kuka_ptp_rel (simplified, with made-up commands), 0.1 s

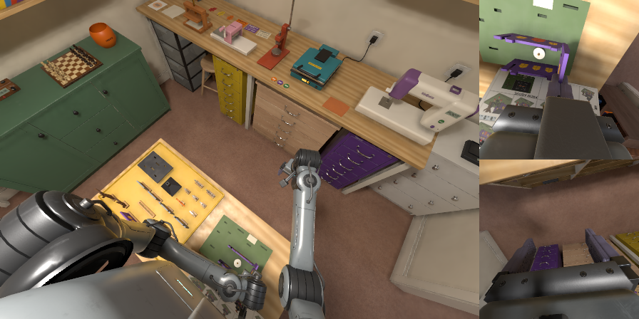R joints 26 -13 -24 68 -1 -97 28, 531 11 311, 0 0 -100, 0 100 0, 94. L joints -2 7 -79 93 12 -86 71, 115 -93 183, 0 0 -100, 7 -100 0, 5. Torso joints 724. Base. Head 39 66. Camera 206 37 1054, 32 26 -91, 63 -78 0

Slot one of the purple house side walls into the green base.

L: PTP_REL {A1 -0.08, A2 -0.06, A3 0.24, A4 -0.36, A5 -0.09, A6 0.33, A7 -0.14}
L: GRIP(0.0)
